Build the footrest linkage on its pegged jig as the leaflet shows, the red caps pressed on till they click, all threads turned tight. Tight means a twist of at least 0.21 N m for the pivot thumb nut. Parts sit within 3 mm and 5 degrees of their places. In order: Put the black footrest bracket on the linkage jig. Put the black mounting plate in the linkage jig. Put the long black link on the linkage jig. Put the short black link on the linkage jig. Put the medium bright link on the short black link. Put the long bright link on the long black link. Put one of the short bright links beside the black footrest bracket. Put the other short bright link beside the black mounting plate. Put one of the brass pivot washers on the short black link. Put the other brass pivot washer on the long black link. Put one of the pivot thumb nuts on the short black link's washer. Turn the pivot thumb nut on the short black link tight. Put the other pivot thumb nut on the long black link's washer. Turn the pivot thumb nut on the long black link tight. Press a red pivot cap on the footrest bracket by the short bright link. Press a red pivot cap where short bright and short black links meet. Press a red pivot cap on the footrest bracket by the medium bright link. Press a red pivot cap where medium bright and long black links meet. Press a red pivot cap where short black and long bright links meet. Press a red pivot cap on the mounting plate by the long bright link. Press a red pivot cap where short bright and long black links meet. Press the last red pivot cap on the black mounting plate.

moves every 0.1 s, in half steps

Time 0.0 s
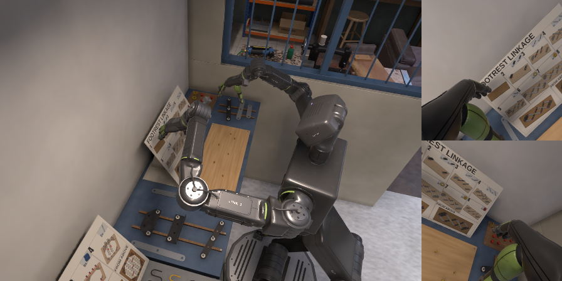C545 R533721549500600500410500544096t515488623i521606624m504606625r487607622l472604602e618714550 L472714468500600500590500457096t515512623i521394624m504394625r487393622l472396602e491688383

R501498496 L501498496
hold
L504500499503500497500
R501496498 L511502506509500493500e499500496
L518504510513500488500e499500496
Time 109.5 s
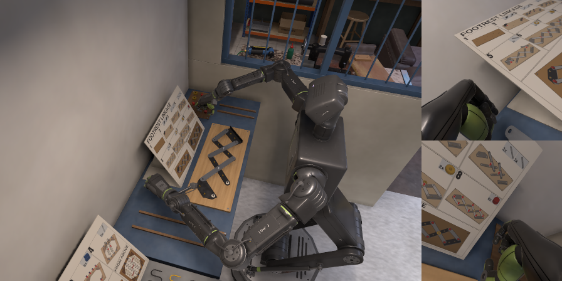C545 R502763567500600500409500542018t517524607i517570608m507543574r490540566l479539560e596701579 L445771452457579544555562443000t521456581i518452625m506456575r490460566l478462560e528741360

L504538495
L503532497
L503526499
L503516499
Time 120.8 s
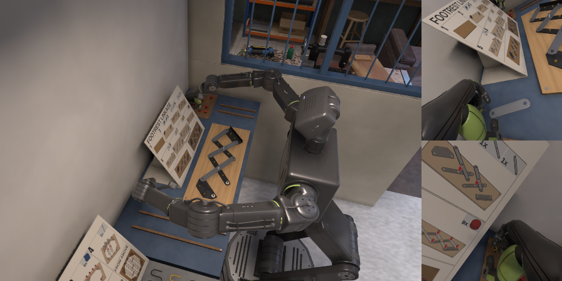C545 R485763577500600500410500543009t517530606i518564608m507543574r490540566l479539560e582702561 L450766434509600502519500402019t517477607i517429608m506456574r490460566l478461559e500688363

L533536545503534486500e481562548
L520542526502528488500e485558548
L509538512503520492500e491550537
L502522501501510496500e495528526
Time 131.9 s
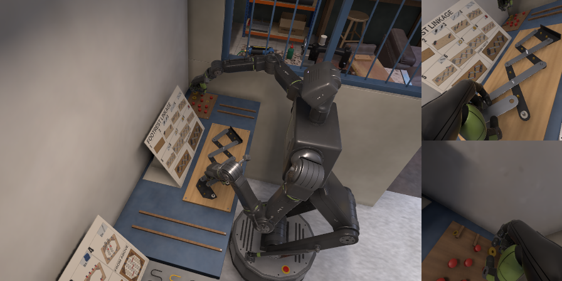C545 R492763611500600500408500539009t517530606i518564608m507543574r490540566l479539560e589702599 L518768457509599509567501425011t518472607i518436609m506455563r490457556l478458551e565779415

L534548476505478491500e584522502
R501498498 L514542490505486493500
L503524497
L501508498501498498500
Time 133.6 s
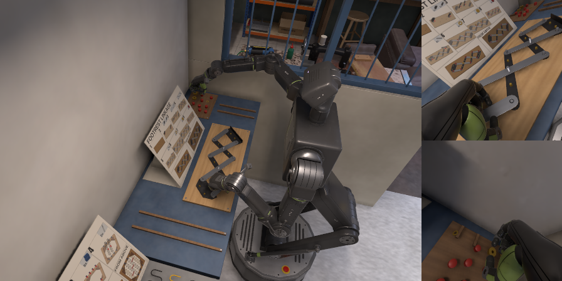C545 R492763611500600500408500539009t517530606i518564608m507543574r490540566l479539560e589702599 L521780455511598513574501433011t518472607i518436609m506455563r490457556l478458551e583783412

L501508498e504500482
L503508497e507500487
hold
hold
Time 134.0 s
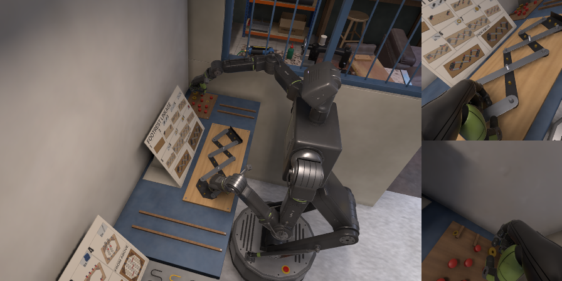C545 R492763611500600500408500539009t517530606i518564608m507543574r490540566l479539560e589702599 L521782455511599513574501433011t518472607i518436609m506455563r490457556l478458551e585783409

L501498498
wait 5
L499498497
hold
L501498496
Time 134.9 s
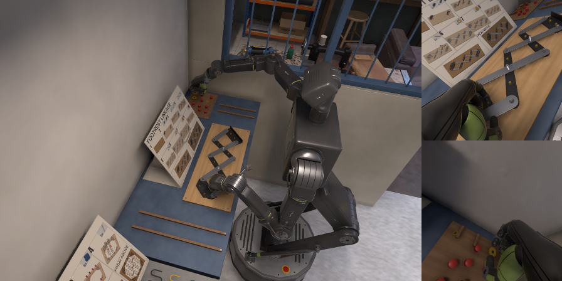C545 R492763611500600500408500539009t517530606i518564608m507543574r490540566l479539560e589702599 L520782455511598513574501433011t518472607i518436609m506455563r490457556l478458551e584783409

hold
R508498503500502500500 Lt500495497i500506497
R527502514500506500500 L501496498t500499500i500501500
R548508527500512500500 Lt500502500i500498500
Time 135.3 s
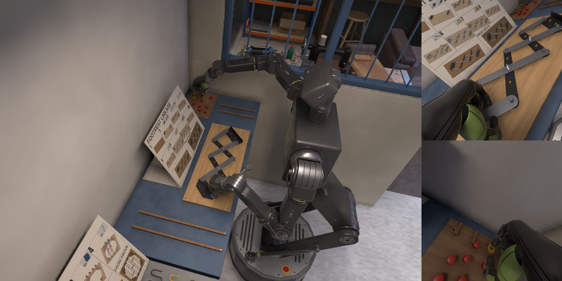C545 R495764613500600500409500542009t517530606i518564608m507543574r490540566l479539560e591703599 L520782455511599513574501433012t517472607i518436609m506455563r490457556l478458551e584783409

R563516537500518500500 L503494499t500504500i500496500
R565528538500520500500 L503490499t500506500i500493499m500500502r500501501l500501501
R550544528500518500500 L501480498t499503499i499495499m500501506r500501502l500500503e486500516
R529550514500516500500 L496462494499504502500i499498499m500502507r500501505l500501504e469498523
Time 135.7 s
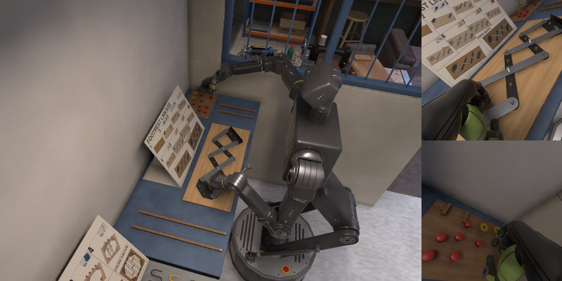C545 R507771621500600500416500554009t517530606i518564608m507543574r490540566l479539560e601705602 L521779455511599513574501433019t517477607i517429608m506456567r490458557l478458553e583783410

R513544505500512500500 L488440487497510501500m500501507r500503505l501502506e433490521
R504530499500508500500 L474428476497518503500t500499500m500500505r500502506e402480502
R501514498 L452434456496526505500m500500504r500501505l501500502e388466456
L435446437494530504500l500500502e396452417
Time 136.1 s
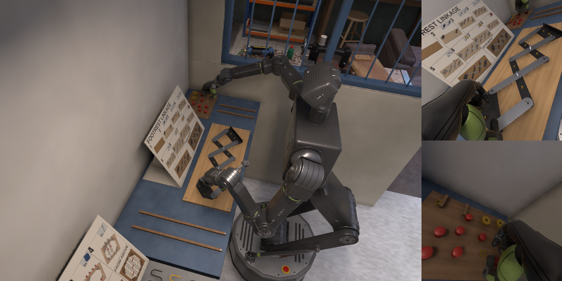C545 R508777621500600500419500558009t517530606i518564608m507543574r490540566l479539560e601707602 L513765448509599509563501422018t517476606i517430608m506457573r490460564l478460558e565779409

L426462427494532504500r500500502e417440392
L425474425495532507500e439432385
L425480425497530508500l501501501e454428389
L423482424497530508500e461420399
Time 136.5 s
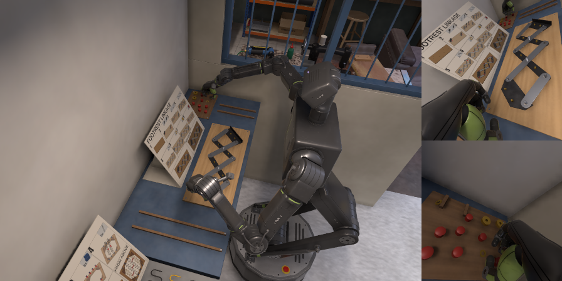C545 R508777621500600500418500558009t517530606i518564608m507543574r490540566l479539560e601706602 L496759432506600503543500410018t517476606i517430608m506457574r490460566l479461560e550765386

L423482424497530508500e465414413
L424484427499528508500e467420437
R501498498 L432486434500526506500e467430461
L443486444498522506500e469442479
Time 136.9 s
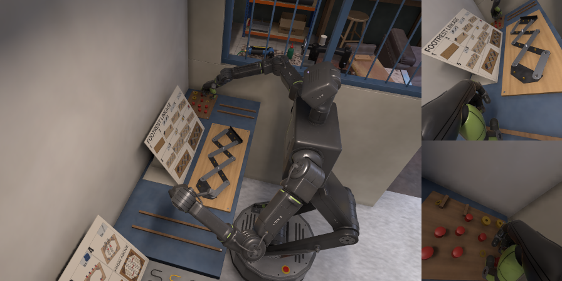C545 R508777621500600500418500558009t517530606i518564608m507543574r490540566l479539560e601706602 L480756417503600501524500403018t517476606i517430608m506457574r490460566l479461560e542747372

L456488457498518506500e475460493
L472492471499512504500
L488496485
hold
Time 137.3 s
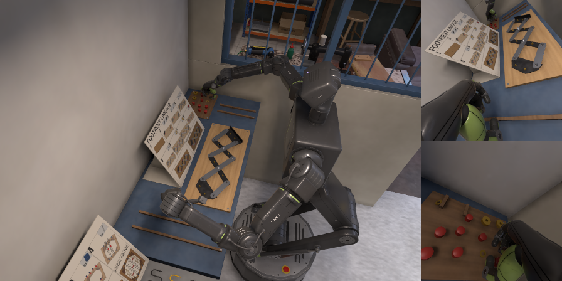C545 R508777621500600500418500558009t517530606i518564608m507543574r490540566l479539560e601706602 L474755412501600500516500401018t517476606i517430608m506457574r490460566l479461560e538741371

L503498499499500502500
hold
R501504498
R497524497
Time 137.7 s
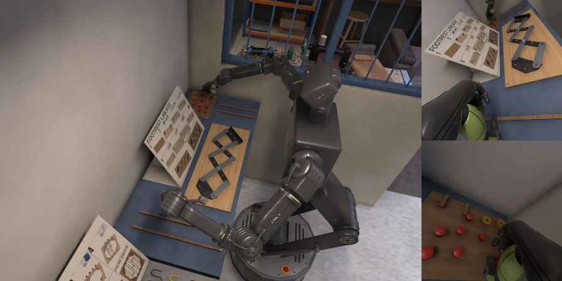C545 R508778621500600500419500558009t517530606i518564608m507543574r490540566l479539560e600706602 L475755412500600500516500401018t517476606i517430608m506457574r490460566l479461560e538741371

R497538497
R499534497
R501522498
hold
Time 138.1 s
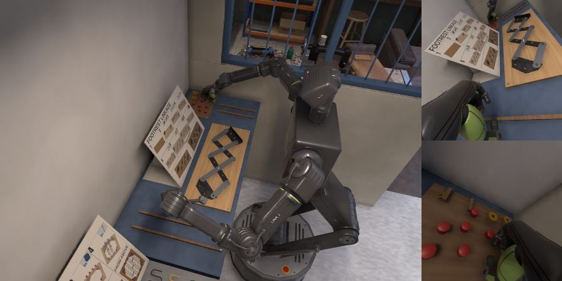C545 R507785621500600500419500558009t517530606i518564607m507543574r490540566l479539560e598709601 L474755412500600500516500401018t517476606i517430608m506457574r490460566l479461560e538741371

R503502499
hold
hold
Rt500505500i500496501
hold
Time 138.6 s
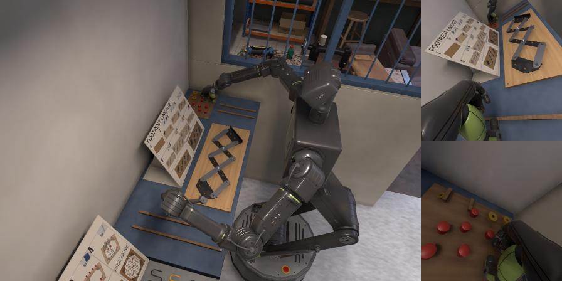C545 R507785621500600500419500558006t517532606i518562607m507543574r490540566l479539560e598709601 L475755412500600500516500401018t517476606i517430608m506457574r490460566l479461560e538742371

Ri500496500
Ri500495500
R503500497t500501500
Rt500498499i500499499l500500499
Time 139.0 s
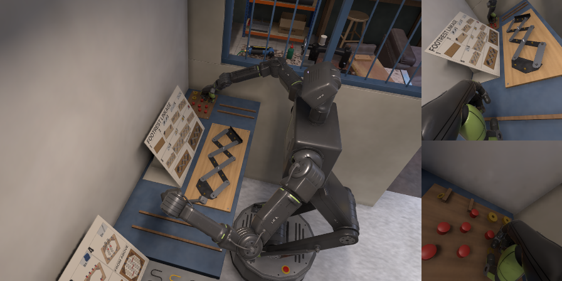C545 R507785621500600500419500558003t517534607i518559608m507543574r490540566l479539560e598709601 L475755412500600500516500401018t517476606i517430608m506457574r490460566l479461560e538742371

Rt501501498i501498498m500500498r500500498l500500498
Rt501502498m500500497r500500497l501500497
Ri500497500m500500497r500500497
R503498499t500503499m500500497r500500497l501501497
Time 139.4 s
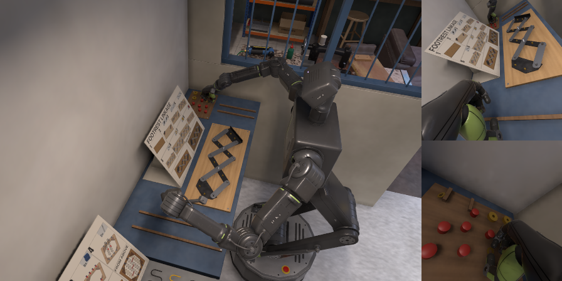C545 R507785621500600500418500558003t518534606i518559607m507544571r490540563l479539557e598709601 L475755412500600500516500401018t517476606i517430608m506457574r490460566l479461560e538742371

Ri500496499m500500497r500500497
Rm500500497r500500497l500500498
Rt500504499m500500497r500500497l500500498
R503496499
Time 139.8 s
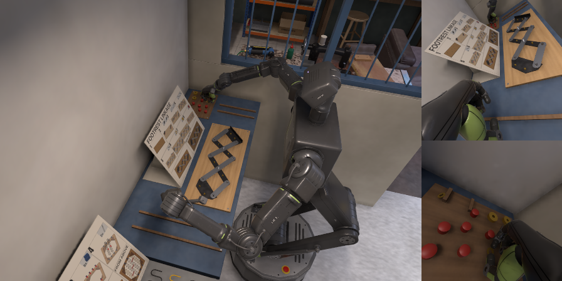C545 R507785621500600500418500558003t518534606i518559607m507544567r490540559l479540554e598709601 L474755412500600500516500401018t517476606i517430608m506457574r490460566l479461560e538742371

R503486499m500500497r500501498l500501498
R502468501
R502444501t500503498m500501499l500501499
R498424495t500502499i500497499r499501500
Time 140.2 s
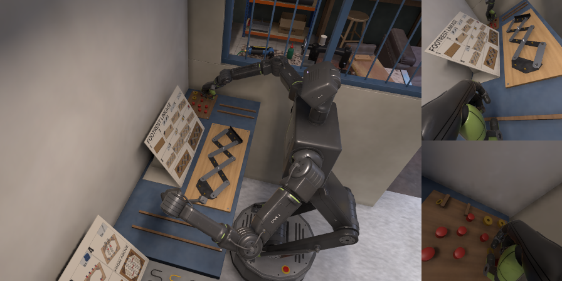C545 R507777621500600500419500558003t517534607i518559607m507544565r490541558l478541552e600707601 L474755412500600500516500401018t517476606i517430608m506457574r490460566l479461560e538742371

R490408486m500500502r499501501l500500501
R483414469r500501502
R479446438m500500502r500500502l501499502
R484478412
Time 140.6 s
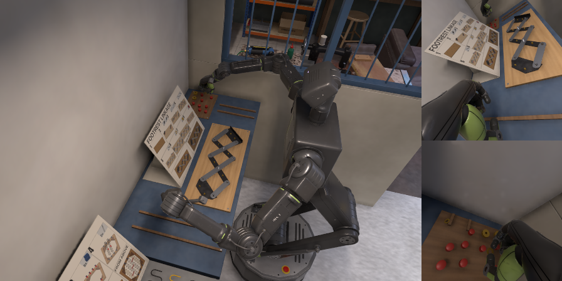C545 R503763611500600500418500558003t517533607i518558608m507544567r490542560l479540554e600704601 L475755412500600500516500401018t517476606i517430608m506457574r490460566l479461560e538741371

R501494401e487492495
R517498398e496490499
R525498399t500503498i501497498
R528500397t500504498i501496498r500500499
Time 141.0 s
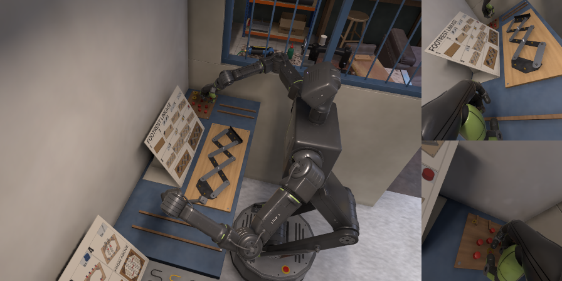C545 R506763589500600500419499558003t517533607i518558608m507544567r490541560l479540554e598702601 L475755412500600500516500401018t517476606i517430608m506457574r490460566l479461560e538742371

R527498399m500500499l500501499
R529498400r500501498
R531498401m500500498l500501498
R533498401r500501498e463498489
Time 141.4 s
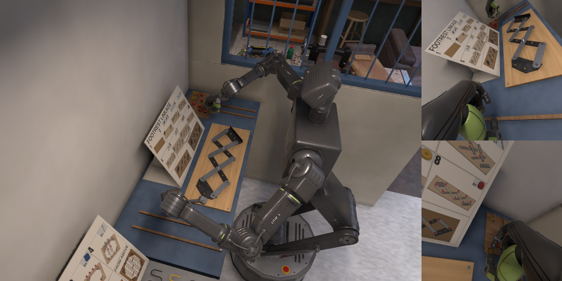C545 R512763568500600500419499558003t517533606i519558608m507544566r490542558l478541553e594703600 L474755412500600500516500401018t517476606i517430608m506457574r490460566l479461560e538742371

R533500401e453494483
R531500401e445494481
R531498401
R533496401
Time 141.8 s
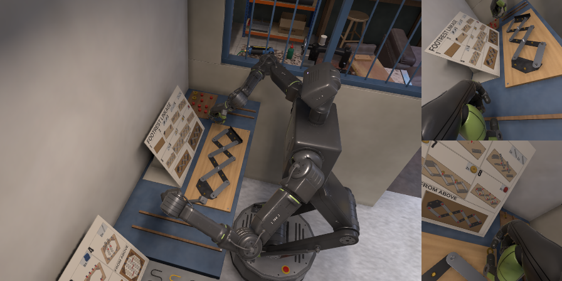C545 R518762546499600500419499558003t517533606i519558608m507544565r490542557l478541552e582702596 L474755412500600500516500401018t517476606i517430608m506457574r490460566l479461560e538742371

R533498401
R533502401
R532508403e416506439
R530520415
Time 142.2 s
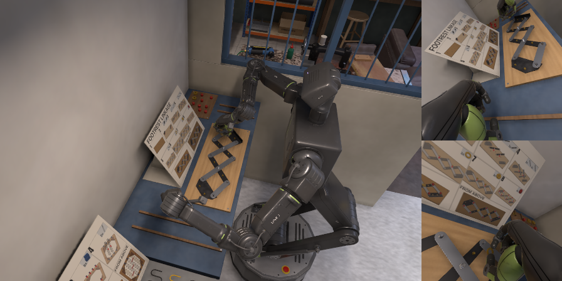C545 R524764525500600500418500558003t517533606i519558608m507544565r490542557l478541552e565704585 L474755412500600500516500401018t517476606i517430608m506457574r490460566l479461560e538742371

R521540440
R512554466
R507550487
R504536499
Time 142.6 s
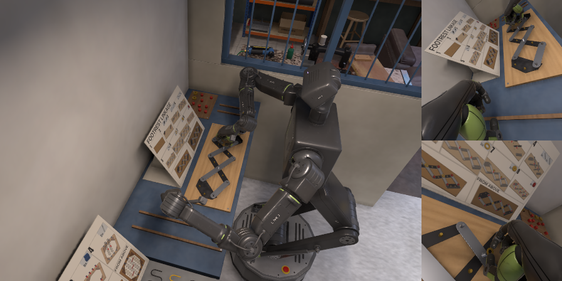C545 R526774518500600500419500558003t517533606i519558608m507544565r490542557l478541552e557711578 L474755412500600500516500401018t517476606i517430608m506457574r490460566l479461560e538742371

hold
R502502501
hold
hold
hold
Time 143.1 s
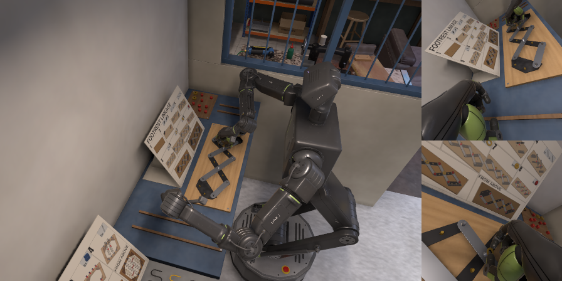C545 R526776518500600500418500558003t517533606i519558608m507544565r490542557l478541552e557712578 L474755412500600500516500401018t517476606i517430608m506457574r490460566l479461560e538742371

hold
R502500505
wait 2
R501498503
hold
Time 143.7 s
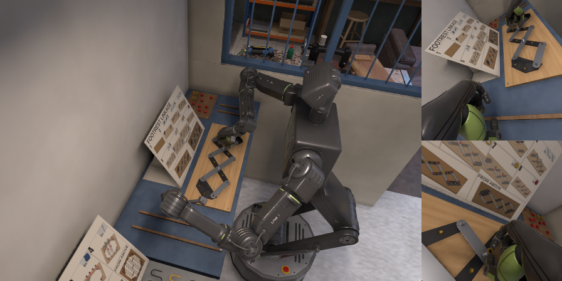C545 R526776519500600500419500558003t517533606i519558608m507544565r490542557l478541552e558712578 L474755412500600500516500401018t517476606i517430608m506457574r490460566l479461560e538742371

hold
R502500501
R503506503
R503508503e499498497
R501508503
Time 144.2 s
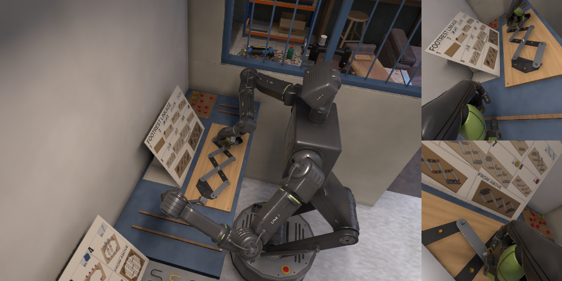C545 R526777519500600500419500558003t517533606i519558608m507544565r490542557l478541552e558713578 L474755412500600500516500401018t517476606i517430608m506457574r490460566l479461560e538742371

R502508501
R504510501
R502510501
R502508501
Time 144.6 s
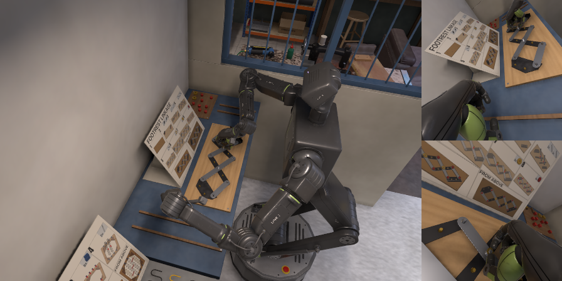C545 R526779519500600500419500558003t517534606i519558608m507544565r490542557l478541552e558713578 L474755412500600500516500401018t517476606i517430608m506457574r490460566l479461560e538742371

R502508501
R504508501
R504506501
hold
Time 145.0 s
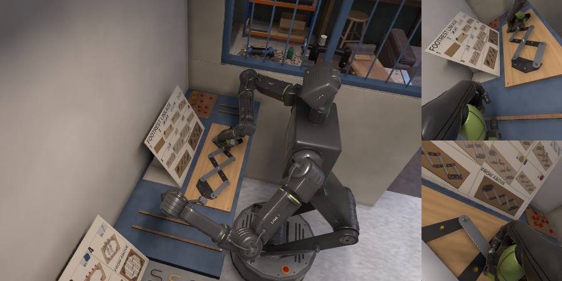C545 R527781519500600500419500558003t517534606i519558607m507544565r490542557l478541552e558715578 L474755412500600500516500401018t517476606i517430608m506457574r490460566l479461560e538742371

hold
hold
Rt500502499i500498499
R502496501t500501500i500499500
R502494501t500498500i500502500
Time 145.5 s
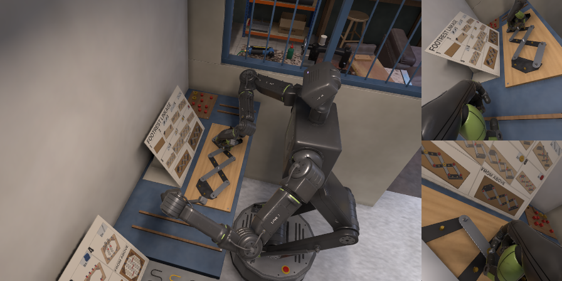C545 R527781519500600500419500558003t517534606i518558608m507544565r490542557l478541552e558715578 L474755412500600500516500401018t517476606i517430608m506457574r490460566l479461560e538742371

R501492503t500496501i500504500
R501484503t500492501i499508500m500500501r500499501l500500501
R501472503t500495500m500499505r500500503
R501450504m499500506r500500504l501497503
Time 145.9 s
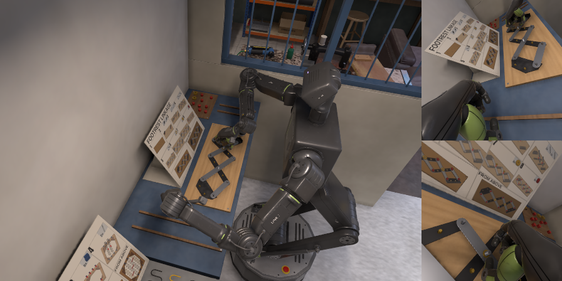C545 R526777519500600500419500558013t517527607i518565608m507544568r490542559l478541553e558713578 L474755412500600500516500401018t517476606i517430608m506457574r490460566l479461560e538742371

R495430513m499500506r500499504l501497504e510458514
R482430538m500500504r500500503e529450531
R471446564m500500503r500500502e549458547
R462470584r500500502l500500502e563472550
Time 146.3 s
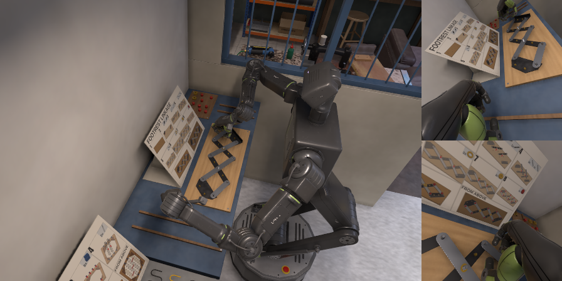C545 R522764529500600500418500558013t517527607i518566608m506544573r490542563l479538557e564704585 L474755412500600500516500401018t517476606i517430608m506457574r490460566l479461560e538741371

R457488591500500500500
R452496593
R451498591r500499501l500501501
R451498591
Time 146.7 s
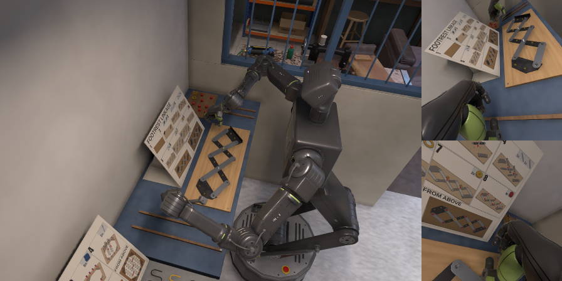C545 R511763549501600500418500558013t517527607i518566608m506544574r490541565l479538559e577702593 L474755412500600500516500401018t517476606i517430608m506457574r490460566l479461560e538741371

R451498591r500499501l500501501
R448498588499494502500
R444498586499486502500r500500501
R441498583502482501500e511496504
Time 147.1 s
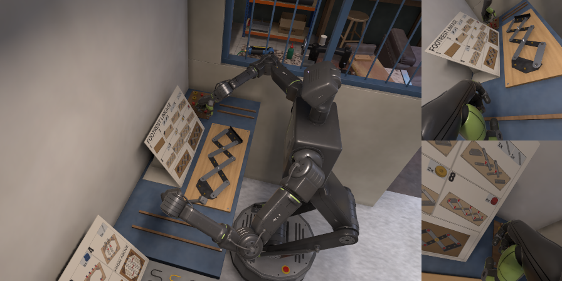C545 R499763568501600500415501552013t517527607i518566608m506544574r490540566l478539559e584703597 L474755412500600500516500401018t517476606i517430608m506457574r490460566l479461560e538741371

R437498582502482501500e500496500
R436498579499482502500e487498493
R437498577499480502500
R437506576501480503500
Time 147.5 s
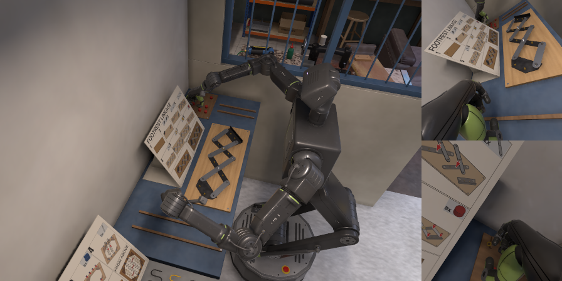C545 R486764586501600500408501540013t517527607i518566608m506544574r490540566l478539559e582702596 L474755412500600500516500401018t517476606i517430608m506457574r490460566l479461560e538742371

R439516570501482503500
R457540551499484502500
R476556527499486502500
R490554509502490501500
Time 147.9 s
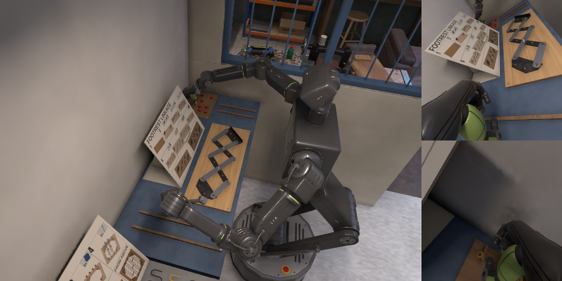C545 R478773596500600500404500529013t517527607i518566608m506544574r490540566l478539559e576707592 L474755412500600500516500401018t517476606i517430608m506457574r490460566l479461560e538742371

R497542501502492501500
R501522496
hold
R503498499
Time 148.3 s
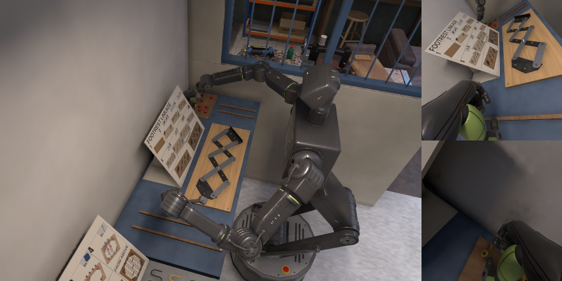C545 R477777596500600500404500527013t517527607i518566608m506544574r490540566l478539559e575710592 L475755412500600500516500401018t517476606i517430608m506457574r490460566l479461560e538742371

hold
R501500498
R500512494
R500526489
R501528490
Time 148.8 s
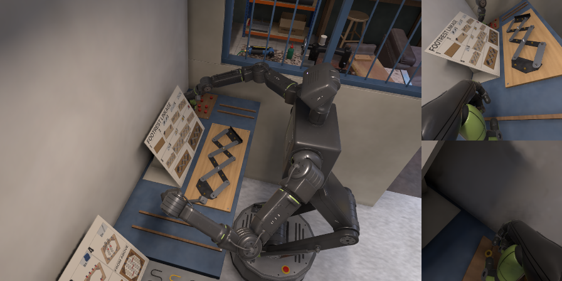C545 R477781594500600500404500527013t517527607i518566608m506544574r490540566l478539559e574712591 L474755412500600500516500401018t517476606i517430608m506457574r490460566l479461560e538742371

R502524494
R503516499
R502514501
hold
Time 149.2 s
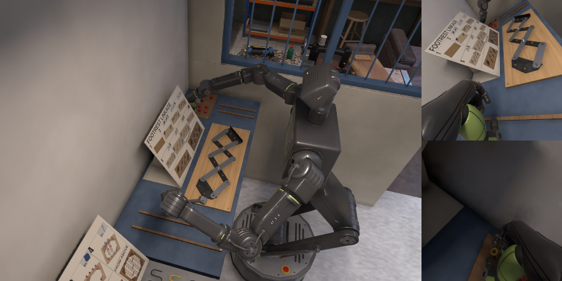C545 R477785594500600500404500527013t517527607i518566607m506544574r490540566l478539559e573714590 L474755412500600500516500401018t517476606i517430608m506457574r490460566l479461560e538742371

hold
R503500499
Ri499501501
Rt500505500i500496501
hold
Ri500495500
Rt500502500i500495500
